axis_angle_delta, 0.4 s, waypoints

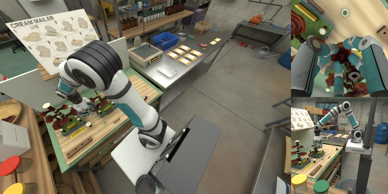R 527 158 202, 0 -4 -100, 32 95 -4, 25, tips 0 -16 144, 24 -9 147, 15 19 146, -14 16 145, -23 -8 147. Base. Camera -9 134 856, 39 -44 -81, -74 -67 0

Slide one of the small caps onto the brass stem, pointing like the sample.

position: 2.6 -11.4 8.7; rotation: -0.05 0.02 1.00 14.2; gripper: 1.0; thumb: 0.0 0.1 0.0; index: -1.2 0.6 -0.7; middle: -0.7 -0.8 -0.5; ring: 0.7 -0.5 -0.4; little: 1.3 0.5 -0.7
base: 0.0 0.0 0.0
